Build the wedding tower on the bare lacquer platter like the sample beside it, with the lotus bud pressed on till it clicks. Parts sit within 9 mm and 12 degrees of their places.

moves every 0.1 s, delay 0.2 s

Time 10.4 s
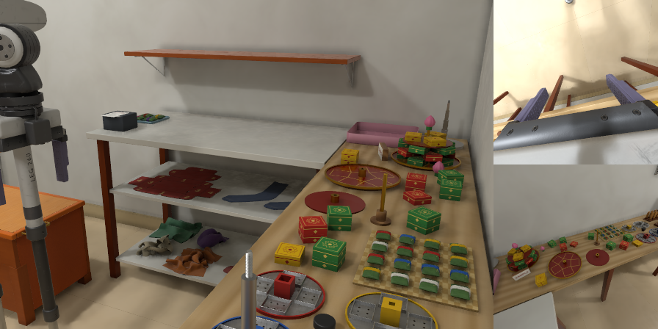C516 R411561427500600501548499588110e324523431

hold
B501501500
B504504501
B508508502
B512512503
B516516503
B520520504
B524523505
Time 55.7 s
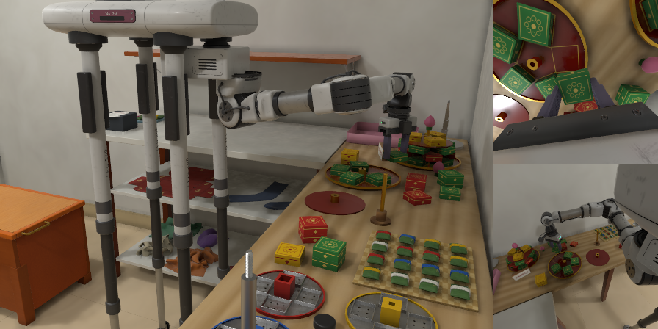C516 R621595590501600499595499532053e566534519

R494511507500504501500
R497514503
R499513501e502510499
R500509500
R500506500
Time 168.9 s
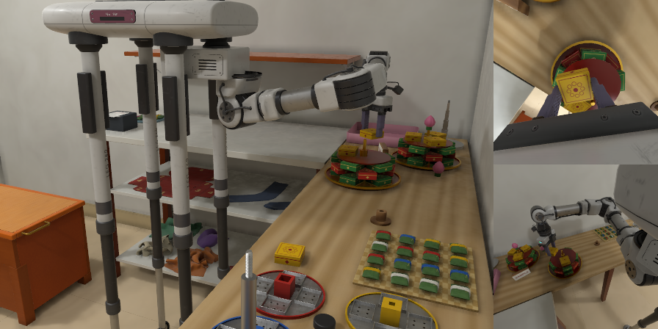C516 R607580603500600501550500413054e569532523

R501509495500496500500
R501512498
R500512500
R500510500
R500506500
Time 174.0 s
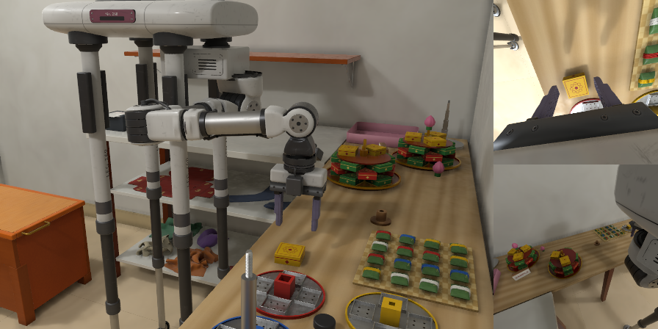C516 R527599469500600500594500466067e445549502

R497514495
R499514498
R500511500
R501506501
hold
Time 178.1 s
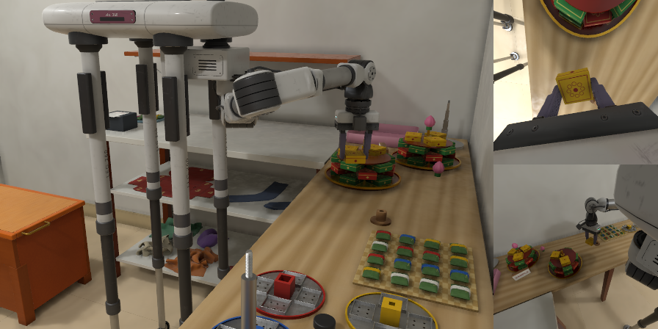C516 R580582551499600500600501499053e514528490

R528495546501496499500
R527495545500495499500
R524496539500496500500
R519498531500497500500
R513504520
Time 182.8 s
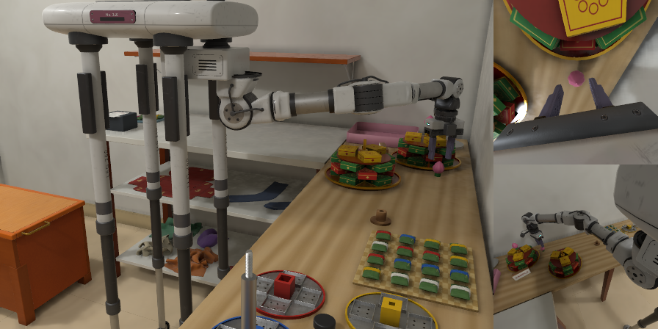C516 R664600600500600500599500510049e586542557

R501510500
R501520499
R501525499
R500523499500500499500
R500516500
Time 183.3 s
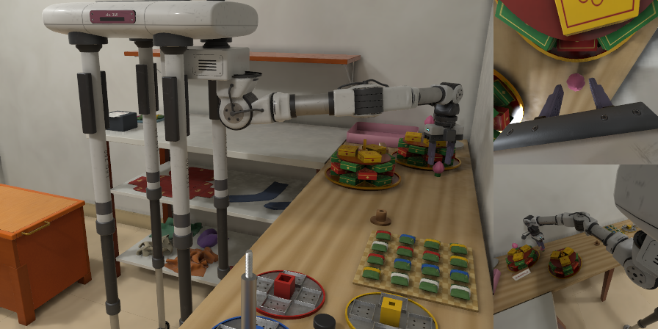C516 R664605600500600500599500510049e586544557

R500508500
R500503501
hold
R500500500500500500469
hold
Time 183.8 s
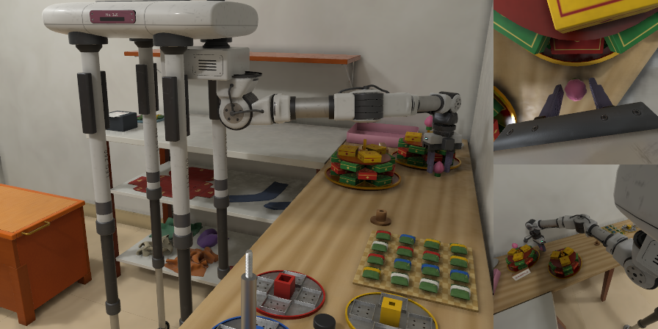C516 R664611600500600500599500510049e586548556

hold
hold
hold
hold
hold
hold
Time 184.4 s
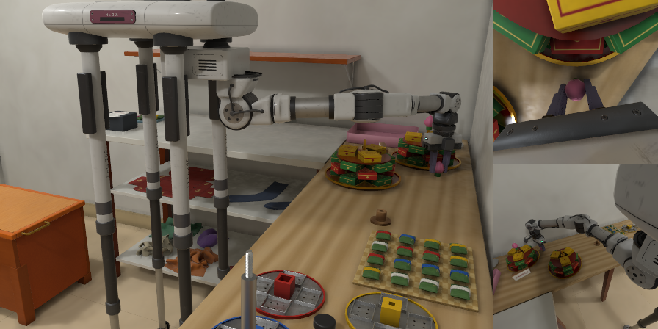C516 R664611600500600500599500510032e586548556

R499488500
R495476499
R482468498
R469467496
R461468494500500501500
R457469494
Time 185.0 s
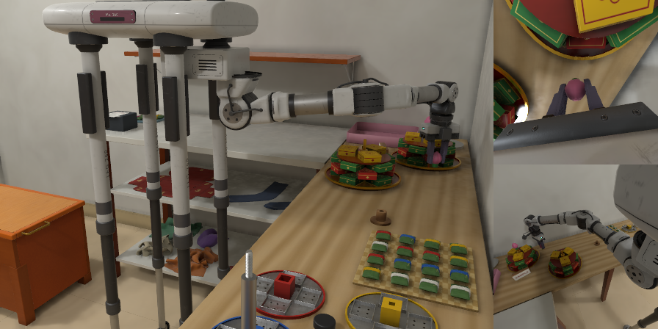C516 R659601600501600500599499510032e584543552

R456471495
R455472495
R454473494
R453474494
R453476494
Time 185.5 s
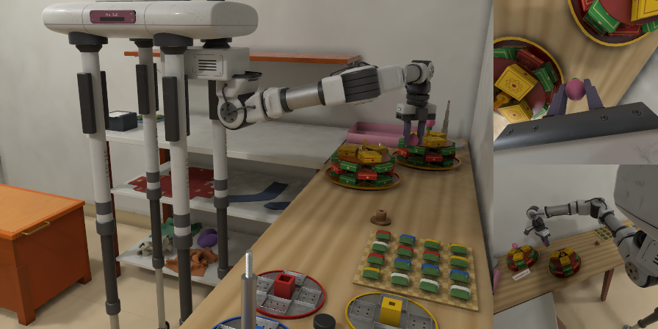C516 R633583597501600500599499511032e572528531

R453477494
R452479494
R452481494e480494478
R459484495e486505480
R468489496e490505486
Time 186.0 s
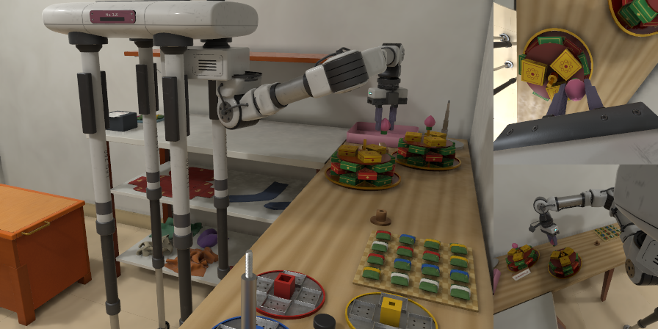C516 R611573594500600500599500511032e562521521

R479499497
R488506499
R494510500
R498510500
R500507500
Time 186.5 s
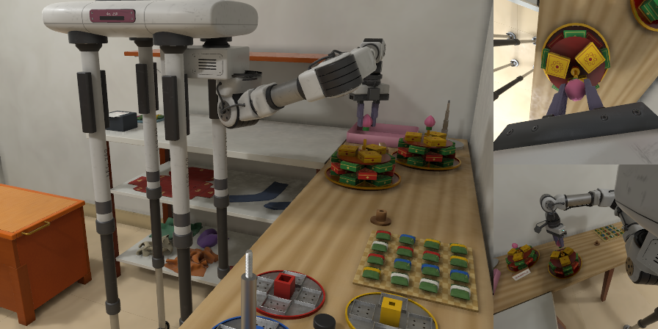C516 R598571593500600500599500511032e557522514

R501504500
R501503500
hold
hold
hold
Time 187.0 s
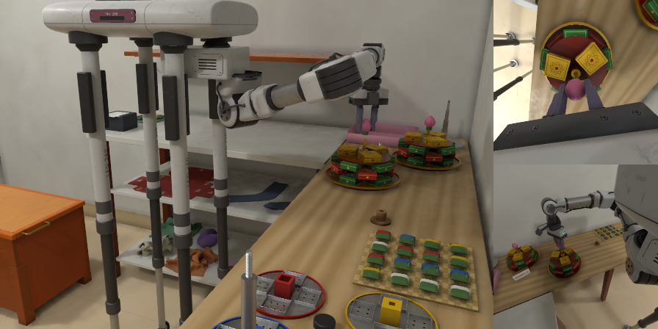C516 R598574593500600500599500510032e557524513

R500505500501500499500
R500510500
R500509499
R501505499500500499500
R500504499
R500504500
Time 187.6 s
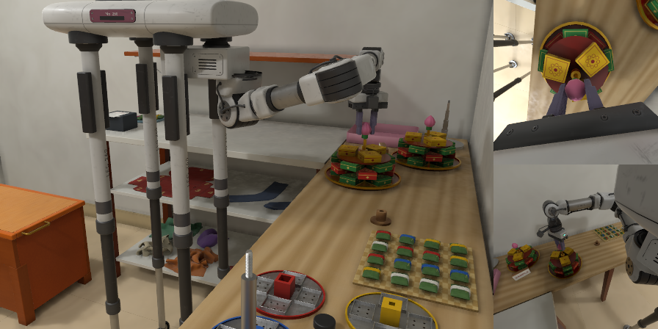C516 R598577592501600501599499511032e557526512

R500504500
R500504500
hold
hold
hold
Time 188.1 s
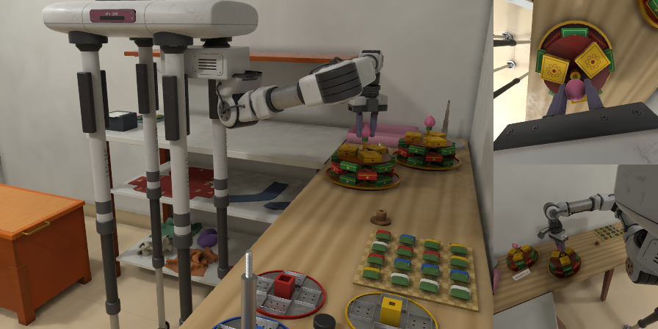C516 R598579592501600500599499511032e557526512

R500502501
R500505501
R500506500
R500507500
R500509500
R500512500
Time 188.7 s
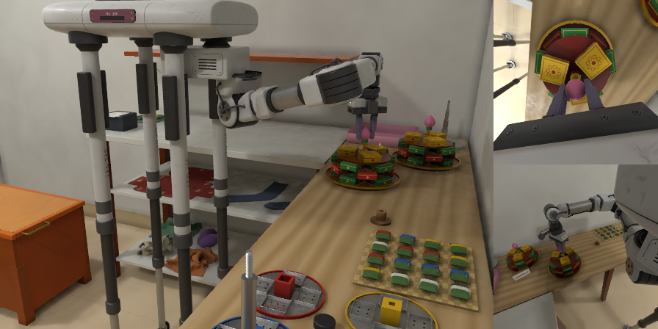C516 R598581592501600500599499511032e557527512

R501514500
R501516499
R501517499
R500517499
hold
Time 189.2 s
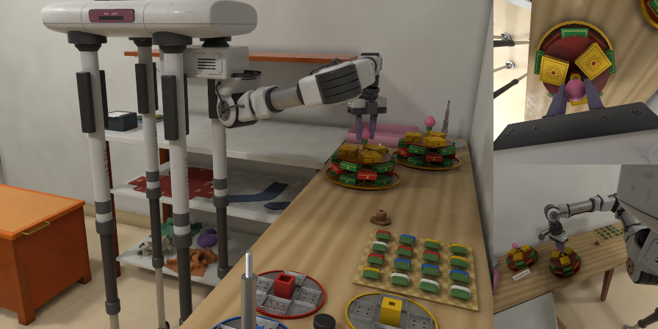C516 R598581593502600501599498511032e557527512

hold
R500510500
R499504500
R499502500
R499500500500500502520
hold
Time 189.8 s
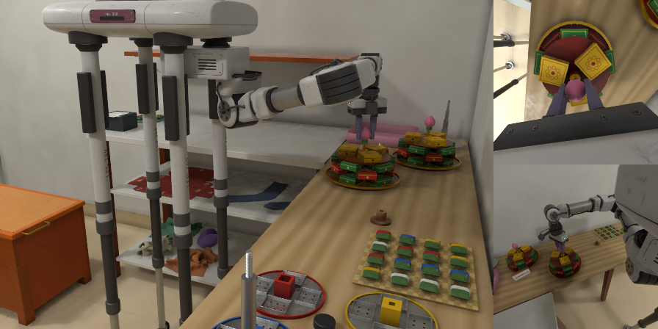C516 R598581593502600501599498510032e557527512

hold
hold
R500500500500500500500
hold
R500499500
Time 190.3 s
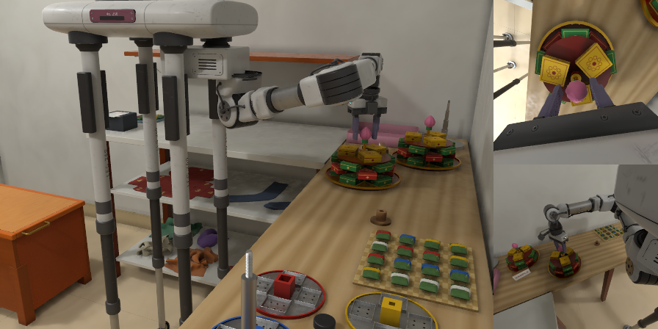C516 R598581593501600501599499511052e557527512

R500493500
R500485500
R500474500
R499465500500500500528
R496460499
R490460498
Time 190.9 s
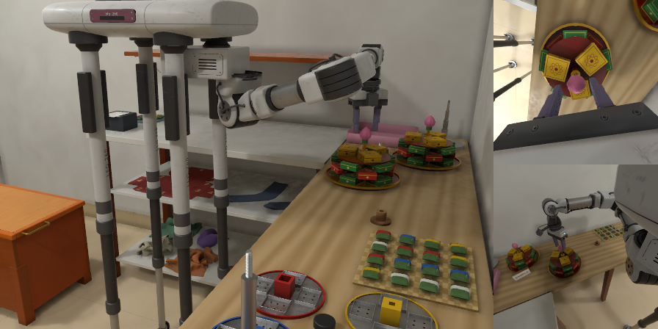C516 R598572593501600501599499511052e556524513

R482465496
R476472495
R473480495
R473487495
R479493496
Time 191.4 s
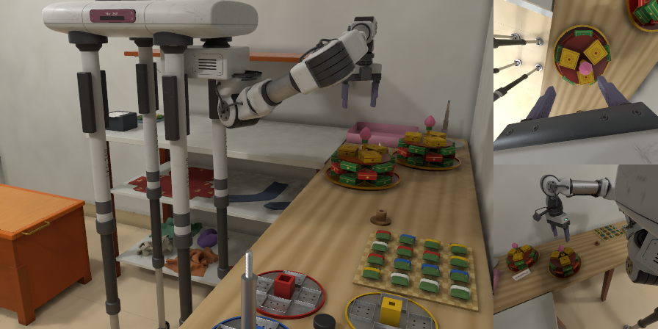C516 R589554591502600501599498511080e551516512

R487496497
hold
hold
R500500500
hold
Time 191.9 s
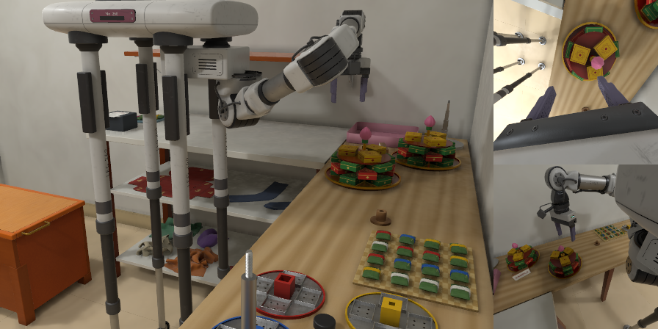C516 R581551590501600501599499511080e546514510

hold
hold
hold
hold
hold
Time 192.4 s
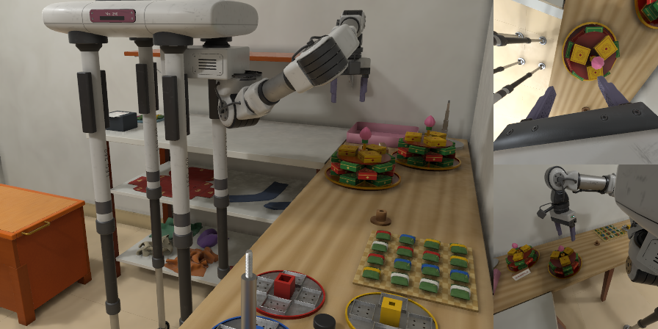C516 R581551590501600501599499511080e546514510

hold
hold
hold
hold
hold
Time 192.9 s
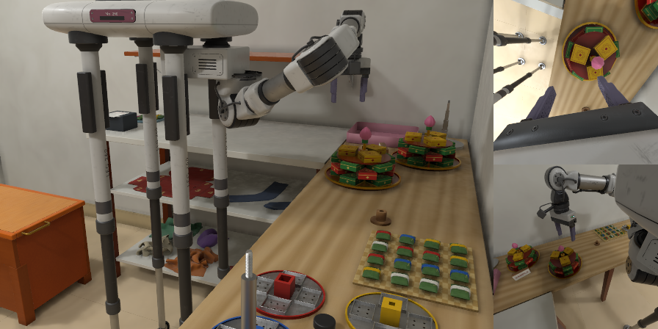C516 R581551590501600501599499511080e546514510

done
